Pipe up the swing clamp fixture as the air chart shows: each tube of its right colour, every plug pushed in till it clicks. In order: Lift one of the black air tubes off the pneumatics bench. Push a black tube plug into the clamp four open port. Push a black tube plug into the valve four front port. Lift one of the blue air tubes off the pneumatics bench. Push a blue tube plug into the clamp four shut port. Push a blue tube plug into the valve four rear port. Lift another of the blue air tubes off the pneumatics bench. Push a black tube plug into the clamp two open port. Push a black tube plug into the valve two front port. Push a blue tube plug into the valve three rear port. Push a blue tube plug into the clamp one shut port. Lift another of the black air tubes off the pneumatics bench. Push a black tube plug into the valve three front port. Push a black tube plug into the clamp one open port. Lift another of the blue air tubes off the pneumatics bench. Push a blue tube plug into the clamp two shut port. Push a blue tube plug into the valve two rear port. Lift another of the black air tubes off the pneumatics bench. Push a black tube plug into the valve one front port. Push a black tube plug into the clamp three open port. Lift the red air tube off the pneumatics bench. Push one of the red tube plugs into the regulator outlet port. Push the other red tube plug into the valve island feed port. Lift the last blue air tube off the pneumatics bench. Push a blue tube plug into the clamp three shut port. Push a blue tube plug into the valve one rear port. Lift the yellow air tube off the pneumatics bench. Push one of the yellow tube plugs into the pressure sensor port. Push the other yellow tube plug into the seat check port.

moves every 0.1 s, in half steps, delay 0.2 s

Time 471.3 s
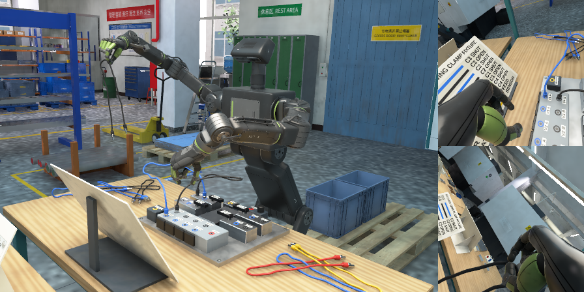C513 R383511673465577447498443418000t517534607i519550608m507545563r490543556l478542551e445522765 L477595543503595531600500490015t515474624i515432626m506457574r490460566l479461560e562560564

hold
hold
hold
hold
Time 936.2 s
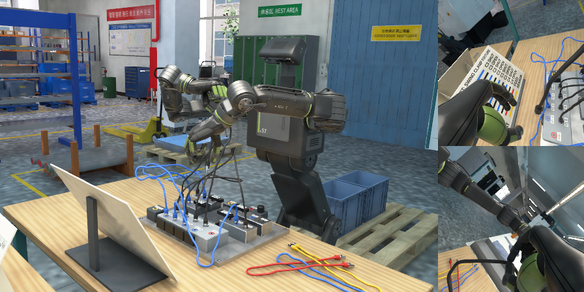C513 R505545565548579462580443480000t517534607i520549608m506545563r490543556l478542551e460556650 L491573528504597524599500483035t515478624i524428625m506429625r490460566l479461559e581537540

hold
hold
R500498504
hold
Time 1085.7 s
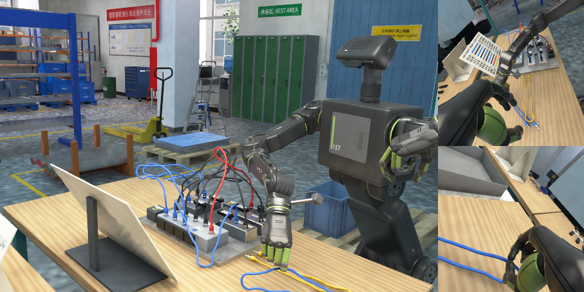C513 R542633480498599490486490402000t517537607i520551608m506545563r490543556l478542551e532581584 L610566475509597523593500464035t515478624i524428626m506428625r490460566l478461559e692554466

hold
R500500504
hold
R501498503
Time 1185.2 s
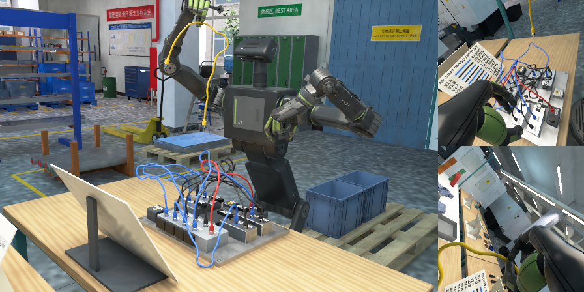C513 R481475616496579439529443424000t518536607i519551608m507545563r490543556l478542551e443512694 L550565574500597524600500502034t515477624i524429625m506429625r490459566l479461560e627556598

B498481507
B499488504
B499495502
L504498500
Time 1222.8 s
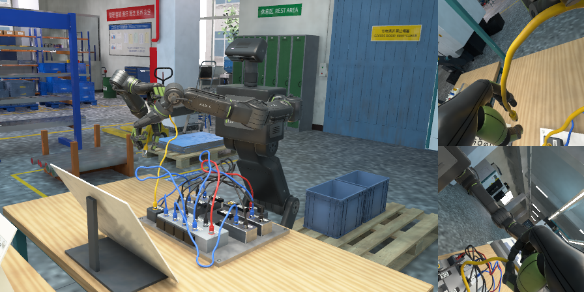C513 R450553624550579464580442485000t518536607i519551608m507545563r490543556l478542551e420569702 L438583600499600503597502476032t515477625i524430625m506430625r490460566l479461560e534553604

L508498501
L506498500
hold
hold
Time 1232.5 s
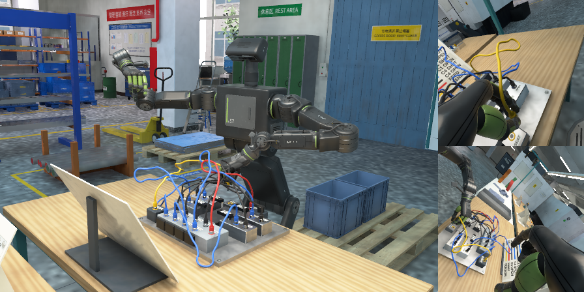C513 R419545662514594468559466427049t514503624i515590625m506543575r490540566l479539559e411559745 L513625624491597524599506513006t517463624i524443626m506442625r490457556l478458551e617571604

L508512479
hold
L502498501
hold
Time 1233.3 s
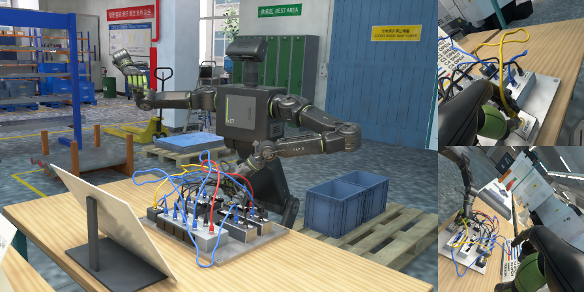C513 R419545662514594468559466427049t514503624i515590625m506543575r490540566l479539559e411559745 L515630618491596525599506514006t517463624i524444625m506442625r490457556l478458551e618571605

hold
L500498500
hold
hold
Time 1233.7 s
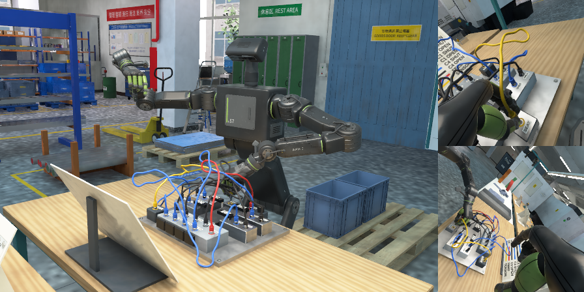C513 R419545662514594468559466427049t514503624i515590625m506543575r490540566l479539559e411559745 L515630618491596525599506514006t517463624i524444625m506442625r490457556l478458551e618571605

L503502503500500506500
L504506506500500511500
L504508506499500513500
L504508506500500511500
L502506505500500506500
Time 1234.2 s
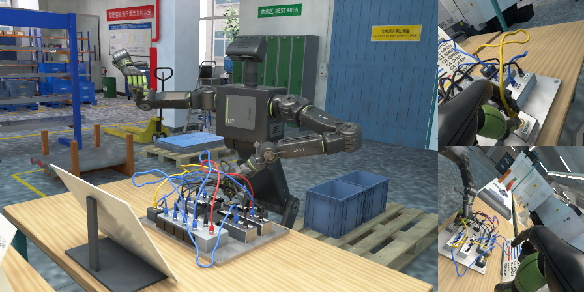C513 R419545662514594468559466427049t514503624i515590625m506543575r490540566l479539559e411559745 L515631618486596525598511515006t517463624i524444625m506442625r490457556l478458551e620571607

R502498501 L501504503
L499504502
L502506501
L502506501
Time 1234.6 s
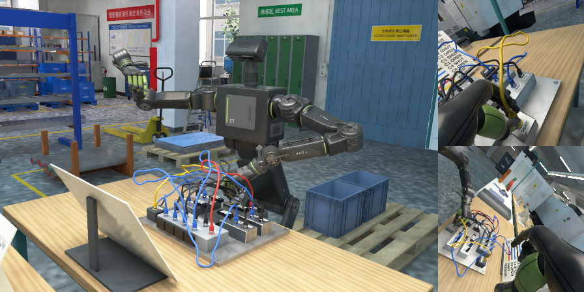C513 R419545662514594468559466427049t514503624i515590625m506543575r490540566l479539559e411559745 L515632619482595524598515515006t517463624i524444625m506442625r490457556l478458551e621571607

L502506501
hold
Lt500488496i498506498m500507497
Lt500487496i498507498m500508497
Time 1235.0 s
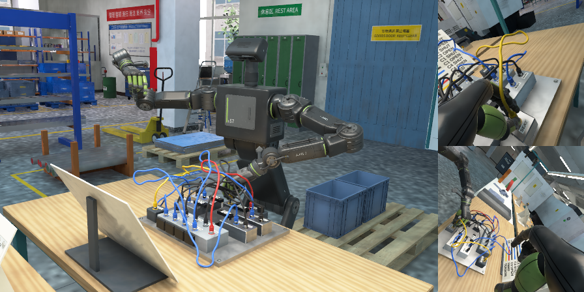C513 R419545662514594468559466427049t514503624i515590625m506543575r490540566l479539559e411559745 L515634619482595524598515515006t517463624i524444625m506442625r490457556l478458551e621572607

Lt500485495i498508497m500508496
Lt500484494m500509496
L502504501
L504506501i498508497
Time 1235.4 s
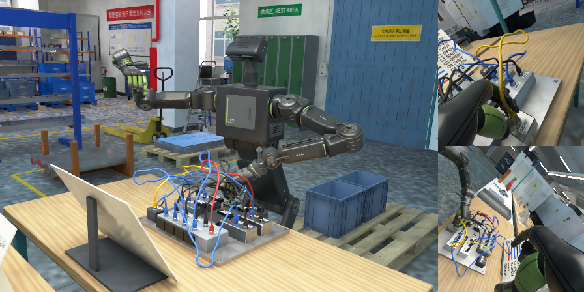C513 R419545662514594468559466427049t514503624i515590625m506543575r490540566l479539559e411559745 L515634619482595524598515515005t517463624i524444625m506442625r490457556l478458551e621572607

L504506501
L504508501
L502510501
L502508501
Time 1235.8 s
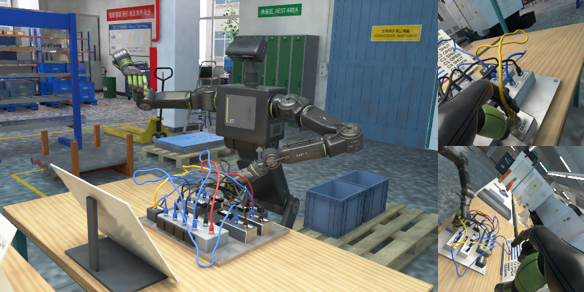C513 R419545662514594468559466427049t514503624i515590625m506543575r490540566l479539559e411559745 L515634619482595524598515515005t517462624i524444625m506442625r490457556l478458551e621572607

L504508501
hold
L504506501
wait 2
L504508501
L504512501
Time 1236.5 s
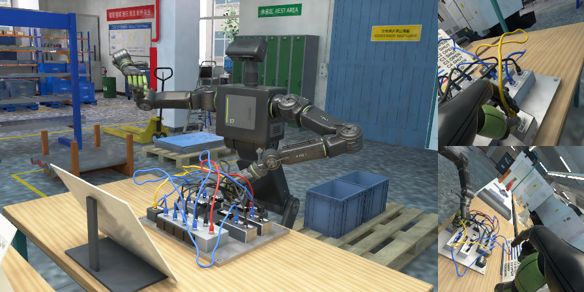C513 R419545662514594468559466427049t514503624i515590625m506543575r490540566l479539559e411559745 L515635619481595524598515515005t517462624i524444625m506442625r490457556l478458551e620572607

L506514502
L506516502e495498496
L506518502
L506518502
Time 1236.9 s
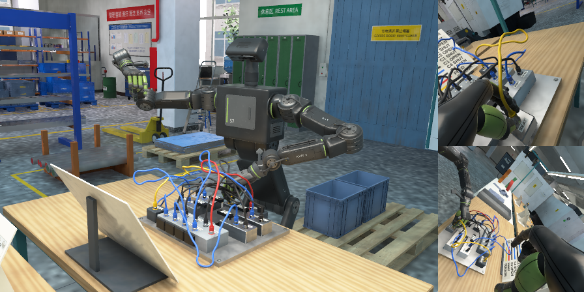C513 R419545662514594468559466427049t514503624i515590625m506543575r490540566l479539559e411559745 L515636619481595524598516515004t518462623i524443626m506441625r490457556l478458551e620572607

hold
hold
L506510502
hold
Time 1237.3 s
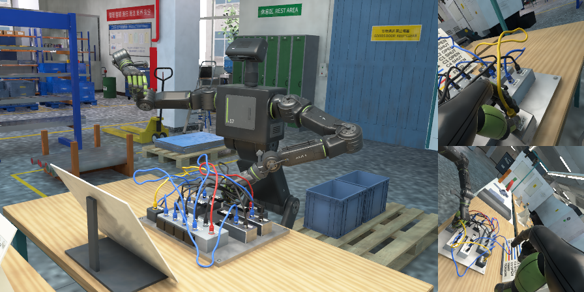C513 R419545662514594468559466427049t514503624i515590625m506543575r490540566l479539559e411559745 L515637619481595524598516515004t518461623i524443625m506441625r490457556l478458551e620572607

hold
hold
hold
hold
hold
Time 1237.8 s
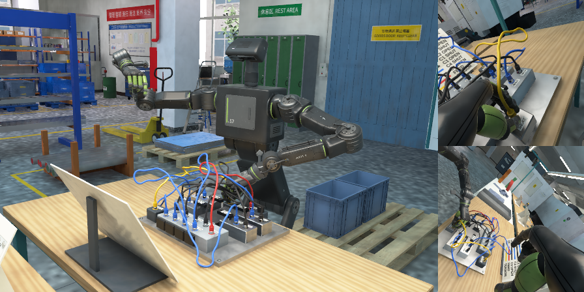C513 R419545662514594468559466427049t514503624i515590625m506543575r490540566l479539559e411559745 L515637619481595524598516515004t518461623i524443625m506441625r490457556l478458551e620572607

L506506502
L506502502
L506500502
L504498501t499486495
Lt498491497i499505498m500506498r500501502l500501501
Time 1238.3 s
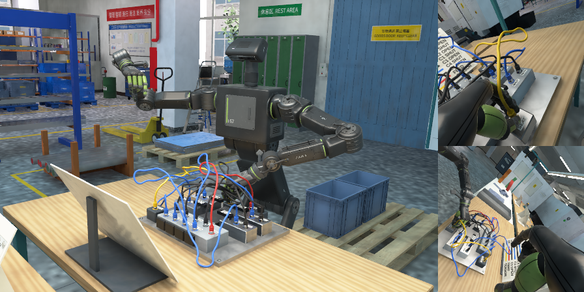C513 R419545662515594468559466427049t514503624i515590625m506543575r490540566l479539559e411559745 L515637619482595524598515515004t518461623i524443626m506441625r490457556l478458551e620572607

Lt497501499i499498499m500500499r500501504l501501503
Lt497508501i500493500m500495500r500503507l501502507
Lt497509501i500493500r500502507l501501505
L503498503t498508501i500495500m501496500r500501505
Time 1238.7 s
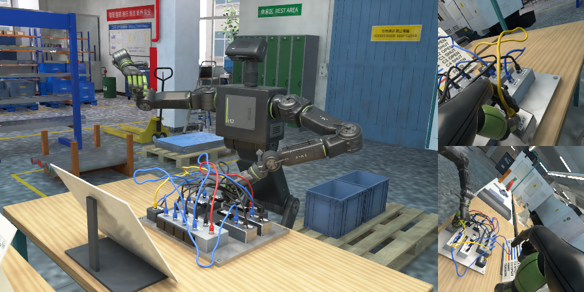C513 R419545662514594468559466427049t514503624i515590625m506543575r490540566l479539559e411559745 L515637619482595524598515515013t516466624i524438625m506438625r490460562l479460556e620572607

Lt499503500i500498500l500500502
Lr500500502
L499496502i500501500l500500502
L499490504495500496500m500501500
L499482504490500494500
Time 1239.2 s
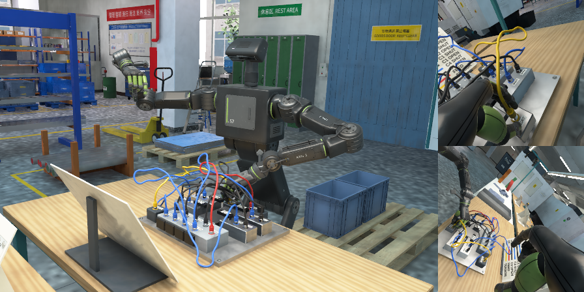C513 R419545662514594468559466427049t514503624i515590625m506543575r490540566l479539559e411559745 L515637619482595524598515515021t515471624i524435625m507435625r490460566l478460558e620572607

L497478503486500492500l500501501
L497476503487498490500
L497476501487498490500
L499480502488498491500
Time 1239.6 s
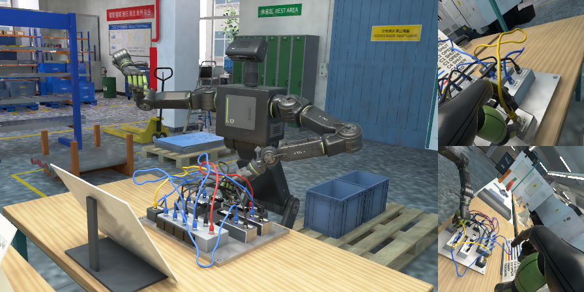C513 R419545662514594468559466427049t514503624i515590625m506543575r490540566l479539559e411559745 L515632619488598515598510514020t515471624i524436625m507436625r490460566l478461560e619572606

L499486502491498495500l501500500
hold
hold
Lt500496500i500505500m500505500
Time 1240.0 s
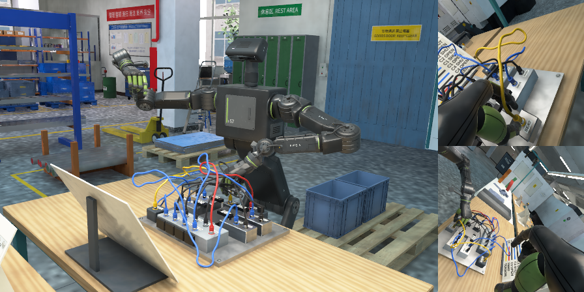C513 R419545662514594468559466427049t514503624i515590625m506543575r490540566l479539559e411559745 L514630619492599509599507515020t515471624i524436625m507436625r490460566l479461560e617572605

hold
Lt500496500i500505500m500505500
Lt500496500i500505500m500505500
hold
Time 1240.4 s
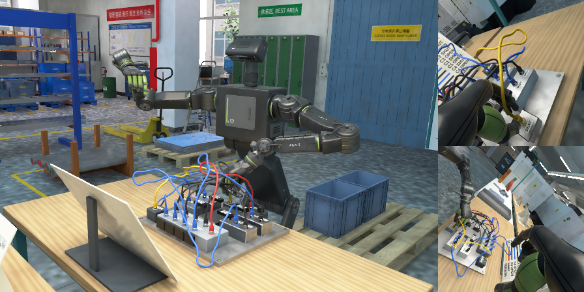C513 R419545662514594468559466427049t514503624i515590625m506543575r490540566l479539559e411559745 L514630619492599509599507515012t515467624i524440625m507440625r490460566l479461560e617572605

Lt500496500
Lt501498499i499502499m499502499
Lt501493498i499505499m499504499r500499498l500499498
Lt500499500i500501500m500501500r500500499l500500499
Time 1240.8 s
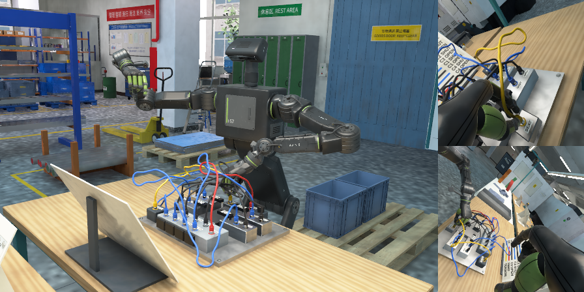C513 R419545662514594468559466427049t514503624i515590625m506543575r490540566l479539559e411559745 L514630619492599509599507515003t515463624i523445625m506445625r490460566l479461560e617572605

L502502501t501494498i500503499m500502499r500500499l500500499
L502506501t501488496i499505498m500505497r500500497l500500497
L501508503t501489497m500505498l501500497
L501508503t501492498i499503499r500500497
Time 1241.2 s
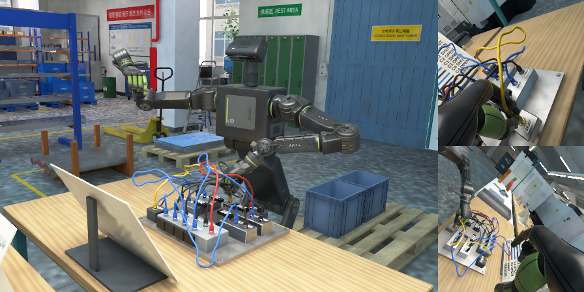C513 R419545662514594468559466427049t514503624i515590625m506543575r490540566l479539559e411559745 L515631619492599509599507515000t515459623i523448624m506447624r490460563l479461557e617572605

L502510501r500500497l501499498
L504512501t500496499m499503499l500500498
L504514501t500498499i500501499m499502499r500500497l500500498
L504516501t500499500i500501500m500501500r500499498l500499498
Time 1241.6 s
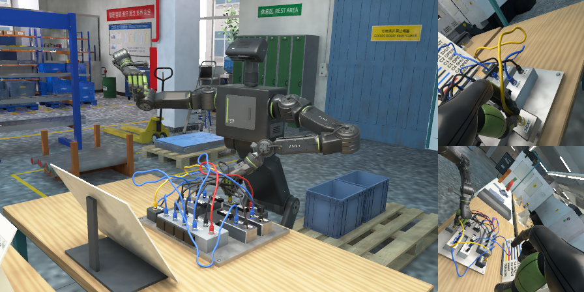C513 R419545662514594468559466427049t514503624i515590625m506543575r490540566l479539559e411559745 L514631619491599509599508515000t515458623i523448624m506447624r490460560l479460554e617572605

L506520502t500501500i500500501l500499499
L506520502t500497499i500501500m500501500r500498500
L507522505t500499500i500499500m500499502r499499499
L505518504r500499500
